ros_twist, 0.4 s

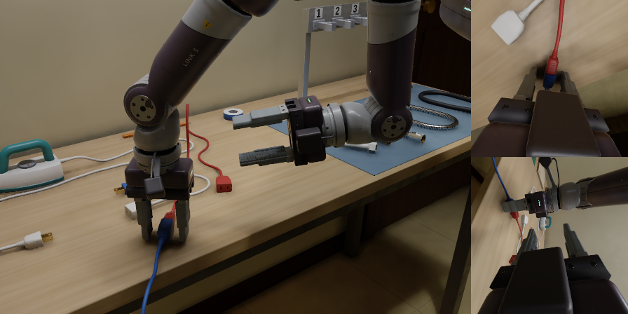R 448 77 939, 97 20 -16, 14 8 99, 55. L 567 135 799, 0 -3 -100, -100 -7 0, 50. Camera 350 728 1224, 15 -89 -43, -99 -17 -1

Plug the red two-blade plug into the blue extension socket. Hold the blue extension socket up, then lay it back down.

right_twist: {linear: {x: 0.000, y: 0.000, z: 0.000}, angular: {x: 0.00, y: 0.00, z: 0.00}}
right_gripper: {position: 0.055}
left_twist: {linear: {x: 0.001, y: -0.001, z: 0.100}, angular: {x: 0.00, y: 0.00, z: 0.00}}
left_gripper: {position: 0.050}
